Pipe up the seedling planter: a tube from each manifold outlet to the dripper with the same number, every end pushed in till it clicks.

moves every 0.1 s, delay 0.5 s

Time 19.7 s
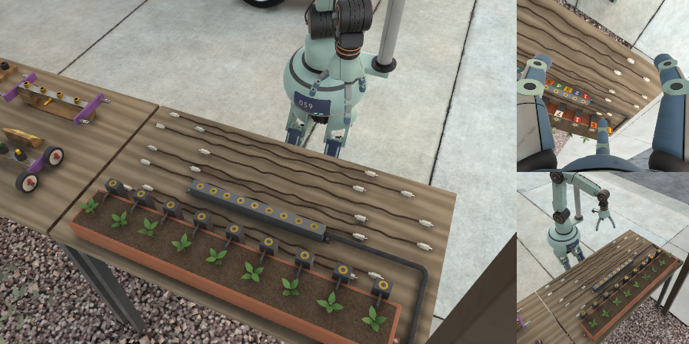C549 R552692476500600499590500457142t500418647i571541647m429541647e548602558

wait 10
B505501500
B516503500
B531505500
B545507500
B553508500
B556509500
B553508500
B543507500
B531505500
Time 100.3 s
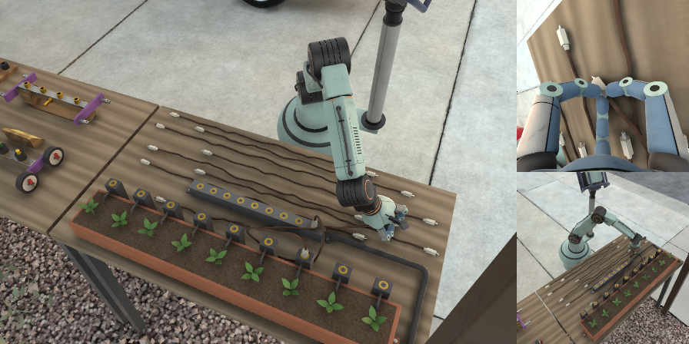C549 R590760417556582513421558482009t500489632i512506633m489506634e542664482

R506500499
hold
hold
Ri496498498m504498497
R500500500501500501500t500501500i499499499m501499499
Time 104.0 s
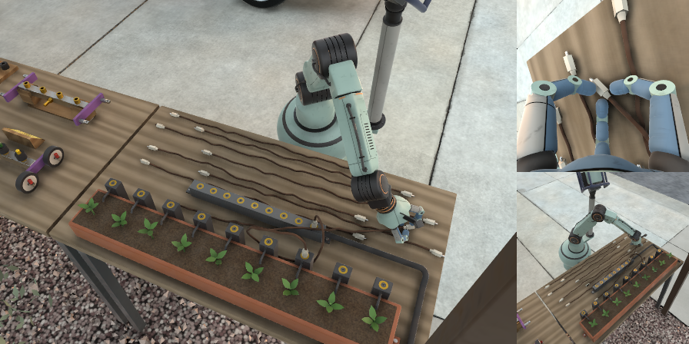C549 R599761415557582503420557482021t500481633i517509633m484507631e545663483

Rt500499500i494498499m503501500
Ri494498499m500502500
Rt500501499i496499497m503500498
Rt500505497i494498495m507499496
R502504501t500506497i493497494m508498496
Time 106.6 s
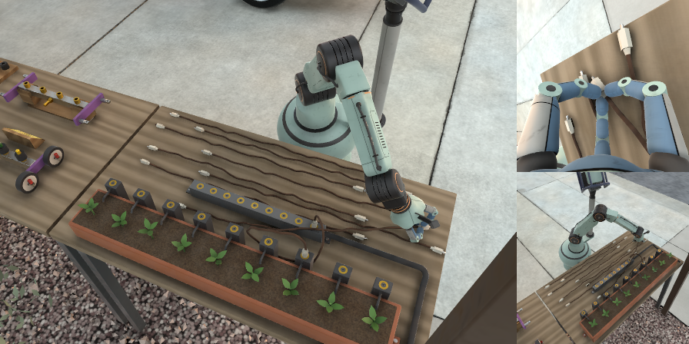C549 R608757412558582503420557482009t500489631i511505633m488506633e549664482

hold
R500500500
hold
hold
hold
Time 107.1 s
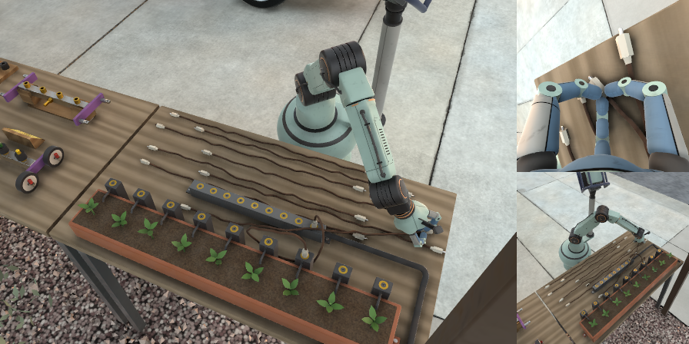C549 R611761411558582503420557482008t500489630i511505633m489505632e550666479

Ri492497495
Rt500499501i497499497m503499497
Rt500494502i503503499m497503499
Rt500491503i506505500m494504500
Rt500491503i507505501m494505501
Rt500496502i507505502
Rm497503502
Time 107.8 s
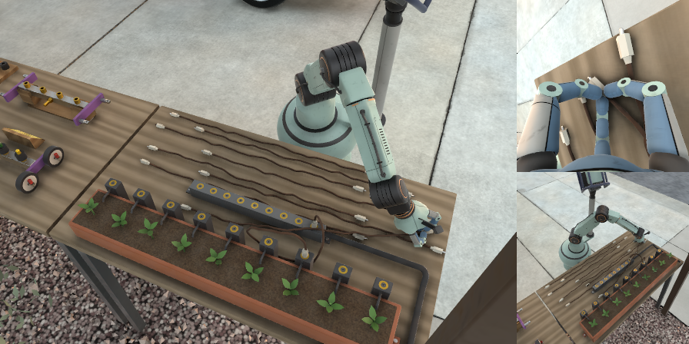C549 R611761411558582503420557482006t500490630i510505632m489505632e550666480

Ri503503501m497503502
hold
Rm497503502
R499499500t500500499
R495495499i499500500
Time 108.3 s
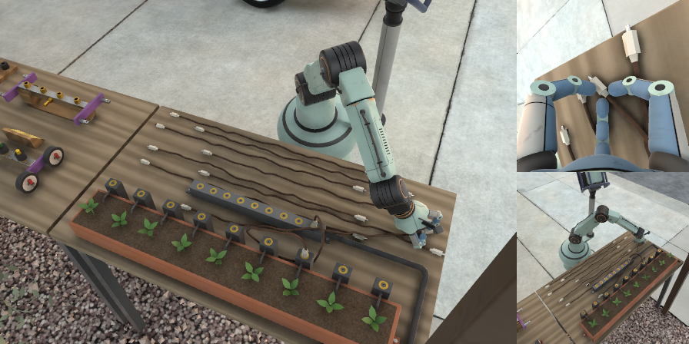C549 R611761411558582503420557482021t500481633i516509632m485508631e550666480

R492490499
R491487498i498499500m501500500
R491486498m502499499
R491486498i499499499
R493488498m501499499
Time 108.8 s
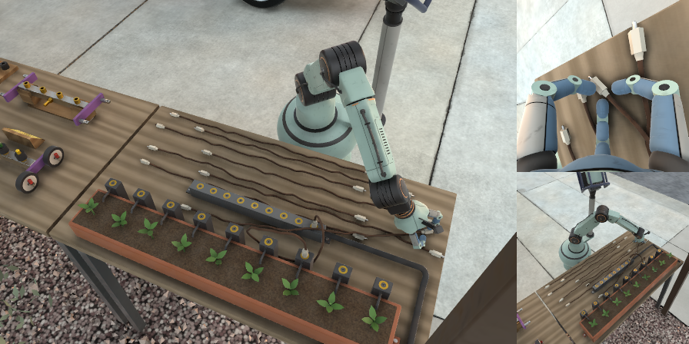C549 R611761411558582503420557482024t500481633i519511633m483509633e550666480

R496494499
Ri500499500
hold
hold
R504504501501500500500
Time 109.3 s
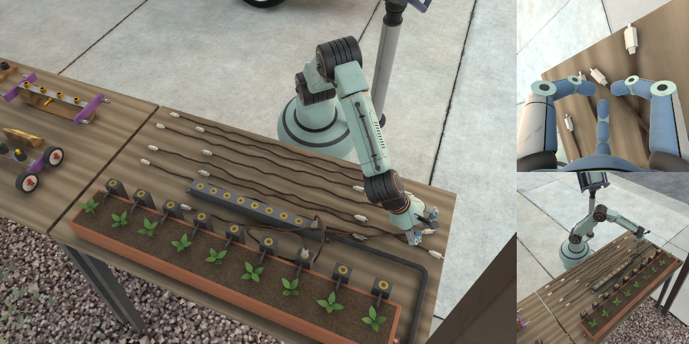C549 R606754410558582503420557482023t500481632i517511633m483510633e547664482

R508509501503501501500
R512513501505501501500
R514514502505501501500
R512514502503501501500
R509513501502501501500
R505510500501500500500
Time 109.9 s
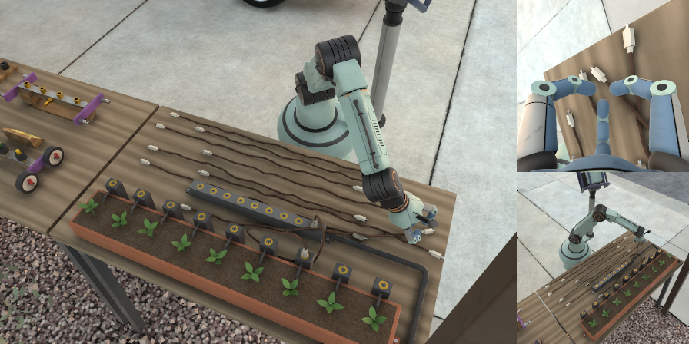C549 R605753410558582504420557482022t500481632i517509632m483510632e547664482

R501507500
R500504501
hold
Ri500502501
Rm500502501
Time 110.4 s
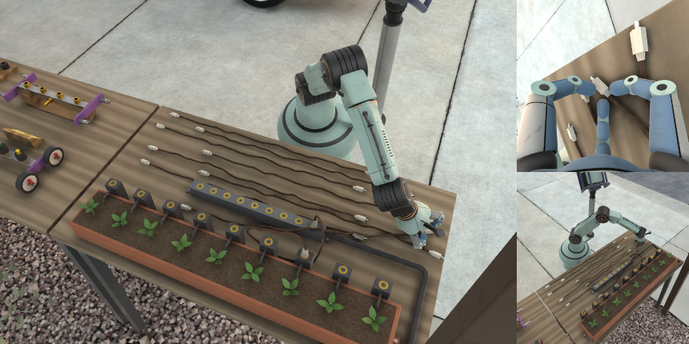C549 R611761411556582508419557488022t500481632i517509632m483510632e551668478

Rt500504500i496500501m504499501
hold
Rt500504500i495499500
Ri495499500m505498500
Rt500499501i495498500m501501500
Ri495498500
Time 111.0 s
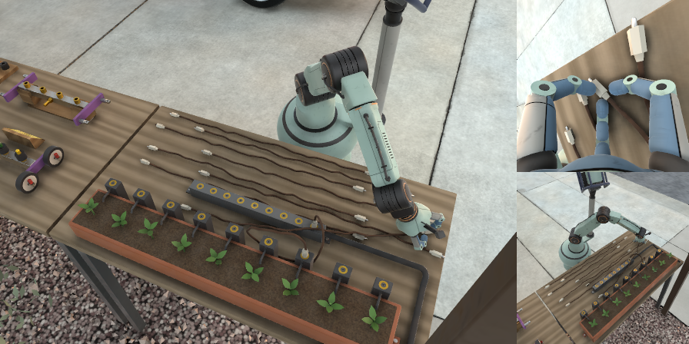C549 R612762411556582508419557487021t500481632i517508632m484508632e551669477

Rt500501500i498500499m502500499
R501503500t500503498i496499497m506498497
Rt500504498i496498497m506497497
R501500500
R501497500t500504499i495498497m507497497
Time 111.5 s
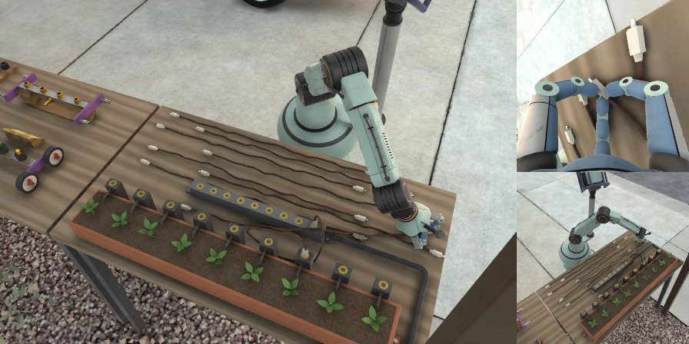C549 R612762411556582508419557488013t500484632i512506633m487507633e551669477

R501492500i494498496m507497496
R500487500t500503499i493497495m508497495
R500485500t500504498i492496494m509496494
R500485500i492497495m508496495
R500490500
Rt500502500i493497496m507497496
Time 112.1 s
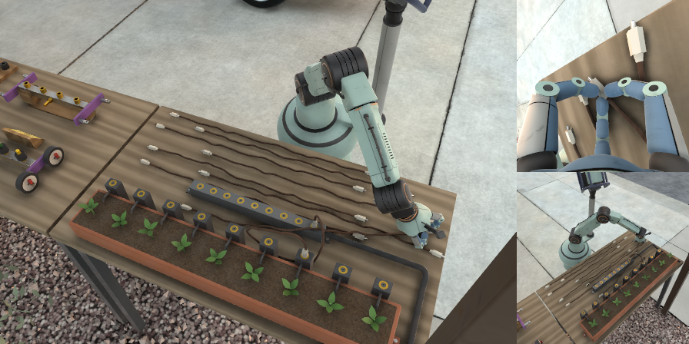C549 R612761411556582509419557488010t500486631i511505633m488506633e551669477

Rt500502500
hold
hold
R500491500500499501500
R500481500499497503500
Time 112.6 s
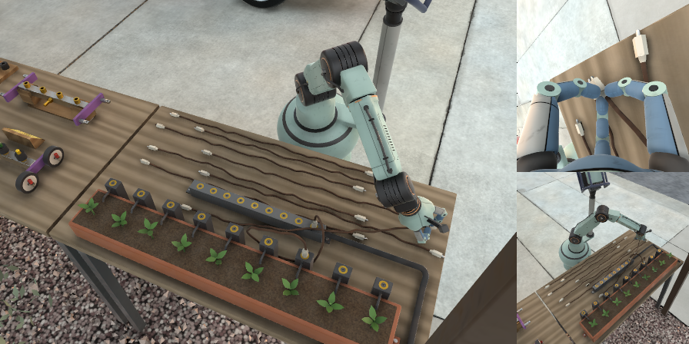C549 R612755411557582509419557488009t500488630i511505633m489506633e551666480

R498472500497493505500
R495466500497490507500
R488459500496488509500
R480455500494486510500
R472453501492485511500
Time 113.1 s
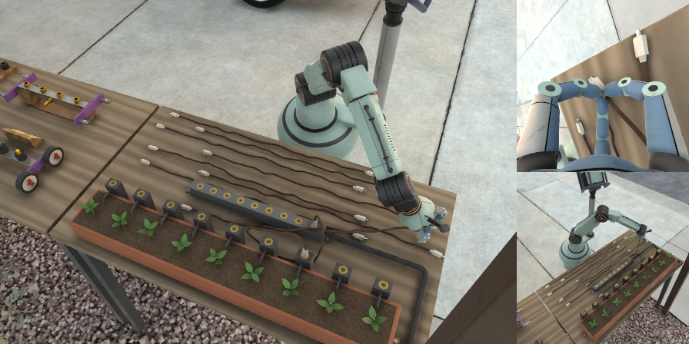C549 R612753411556582509419557487008t500488631i511505633m489506633e551666480

R466454502492484511500t500502499i492496494m508496494
R460460502491483510500t500503499i491496494m509496494
R453468502490483510500
R448480503490483509500
R444489504489482509500i492496494m508496494
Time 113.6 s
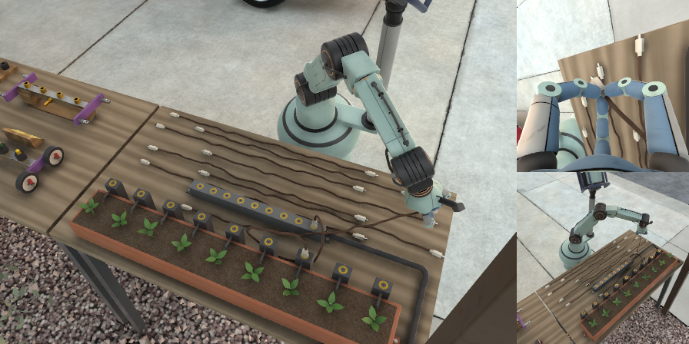C549 R606733411542590512416543467008t500488631i511505634m489506633e551662484

R442500504488482508500t500501500
R442507504488482507500
R443511504488483506500i491498495m508498495
R442512504487482505500
R442512504486482504500t500501501
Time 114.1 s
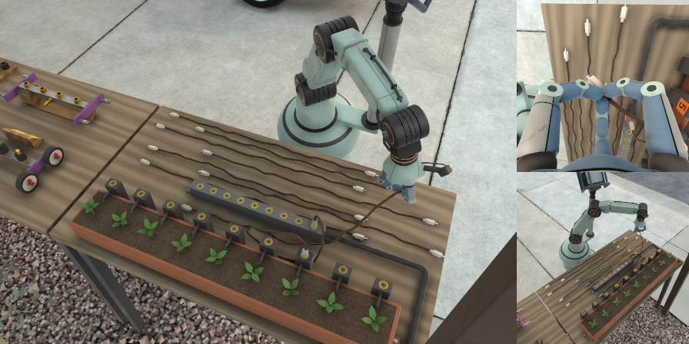C549 R582714413521598505425519437004t500491629i510504633m490504632e546655494

R445512504486483503500
R447515503487483503500i491498494m509497495
R450519501487483502500t500501500
R461524498489485501500
R473527496490487500500
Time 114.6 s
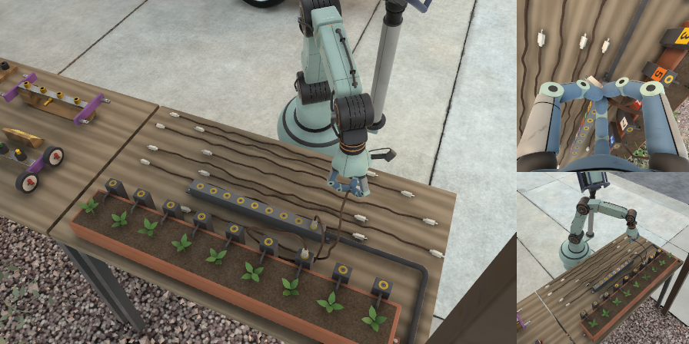C549 R550718416510599486450493414003t500492629i509503633m490503632e536647510

R486527494493490500500
R495525494495494501500
R500519495497497501500
R501513497499498500500
R501507498
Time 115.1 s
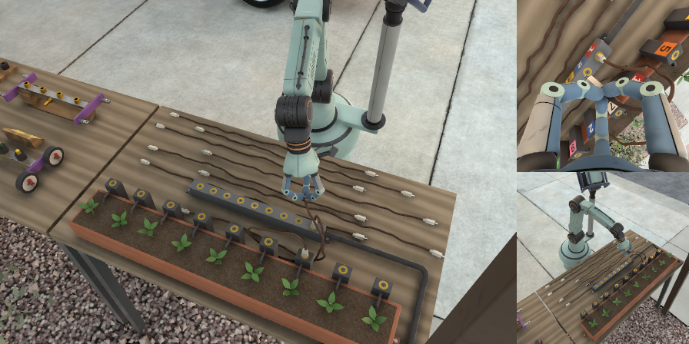C549 R523727417513593466479469407002t500492629i509503633m491503633e533644519

hold
R500500500
hold
R500500500499500500500t500502500i490497494m509497494
R501503500495500497500i490497493
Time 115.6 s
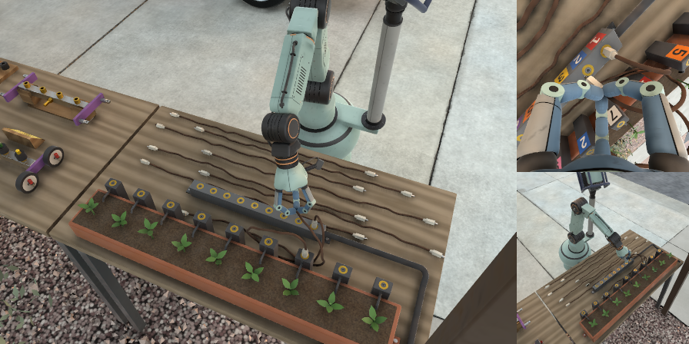C549 R519739414517590460490462408002t500492629i509503633m491503633e531646515

R501505501491500495500m510497493
R501506501490500494500t500502499i489496493m510496493
R501506500491500494500
R499506498494500497500
R498506497
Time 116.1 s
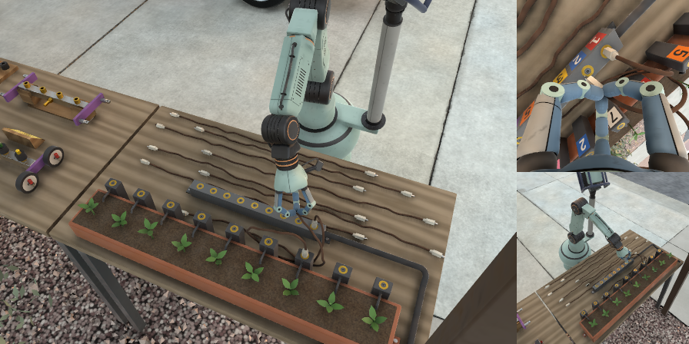C549 R519740414518589459490460409002t500492630i509503633m491503633e531646514

R498507496
R498507496
R500505500503500505500
R503503504506499510500
R505503506508499512500
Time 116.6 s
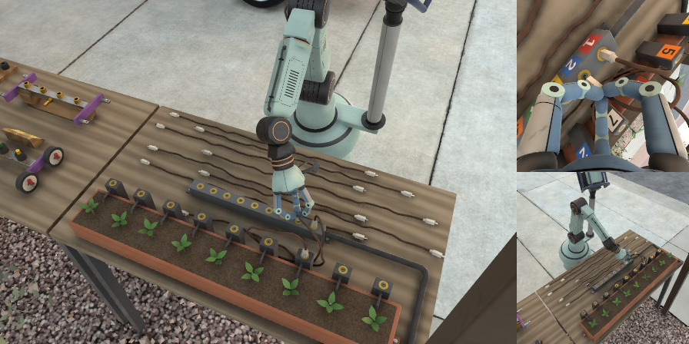C549 R520743413524581446486448416002t500492630i509503634m491503633e531646516

R505503507508499513500
R504503507508499513500t500502500
R503504506508499512500m511495493
R502504504505500508500t500502499
hold
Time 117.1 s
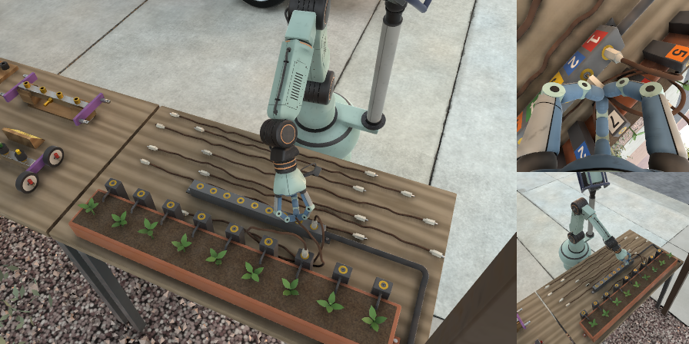C549 R519744413517586451492452413002t500493629i509504634m491504633e531646514

R500504502501500501500
hold
hold
R500506502t500503498i487494490m513494491
R500508503t500506496i483491486m517492487
